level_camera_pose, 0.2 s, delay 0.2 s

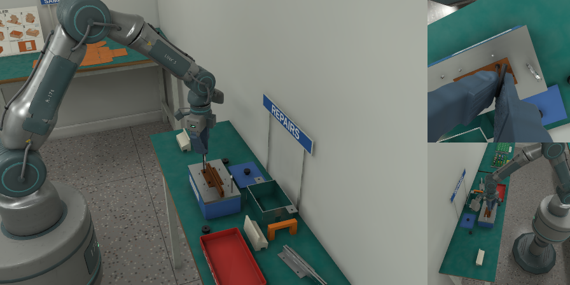R -62 729 1120, -1 100 0, 38 0 92, 3. Base. Camera 898, -2 53 85, 100 3 0
R485682530499600500538500592003 B500500500

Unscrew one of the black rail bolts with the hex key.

R485682530501600501598499522000
